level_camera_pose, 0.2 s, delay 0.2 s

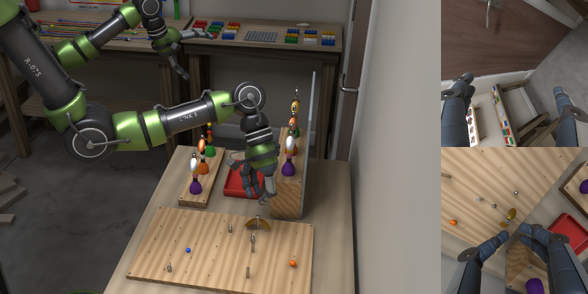R 81 730 943, -4 100 6, -52 -8 85, 16, tips 0 -18 146, 12 16 147, -12 16 147. L -81 600 1487, 76 56 33, -52 83 -22, 126, tips 0 75 145, 12 -74 147, -12 -74 147. Base. Camera 826, -1 53 85, 100 1 0
R520682486496600506448492585016t500500500i500500500m500500500 L480650622576556533448583478126t500500500i500500500m500500500 B500500500

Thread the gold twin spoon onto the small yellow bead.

R522688483496600506454493589017t500501500
